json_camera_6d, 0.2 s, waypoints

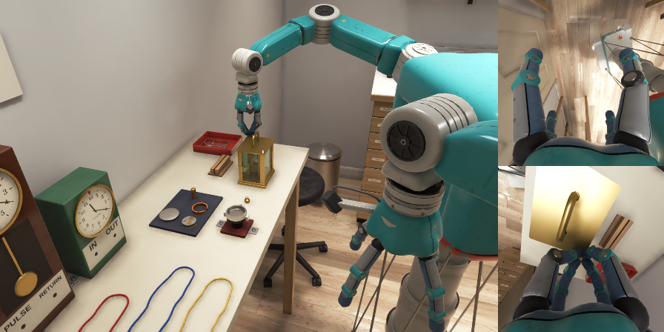R 1 -111 1096, 3 86 51, -75 -32 58, 6, tips 0 -9 123, 9 0 122, 0 10 122, -10 0 123. L 188 149 462, 4 86 51, -40 -46 80, 126, tips 0 73 123, 73 0 123, 0 -73 123, -73 0 123. Base. Camera 604, -3 -86 -51
{"right": {"position": [0.001, -0.111, 1.096], "rotation": [-0.663, 0.399, -0.633, -0.748, -0.321, 0.581], "gripper": 0.006, "thumb": [0.000, -0.009, 0.123], "index": [0.009, 0.000, 0.122], "middle": [0.000, 0.010, 0.122], "ring": [-0.010, 0.000, 0.123]}, "left": {"position": [0.188, 0.149, 0.462], "rotation": [-0.917, 0.231, -0.326, -0.398, -0.455, 0.797], "gripper": 0.126, "thumb": [0.000, 0.073, 0.123], "index": [0.073, 0.000, 0.123], "middle": [0.000, -0.073, 0.123], "ring": [-0.073, 0.000, 0.123]}, "base": [0.000, 0.000, 0.000]}

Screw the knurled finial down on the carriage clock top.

{"right": {"position": [0.001, -0.109, 1.096], "rotation": [-0.945, 0.191, -0.264, -0.324, -0.476, 0.818], "gripper": 0.000, "thumb": [0.000, -0.003, 0.119], "index": [0.000, 0.000, 0.117], "middle": [0.000, 0.001, 0.117], "ring": [0.000, 0.000, 0.118]}, "left": {"position": [0.188, 0.149, 0.462], "rotation": [-0.917, 0.232, -0.326, -0.398, -0.455, 0.797], "gripper": 0.126, "thumb": [0.000, 0.073, 0.123], "index": [0.073, 0.000, 0.123], "middle": [0.000, -0.073, 0.123], "ring": [-0.073, 0.000, 0.123]}, "base": [0.000, 0.000, 0.000]}
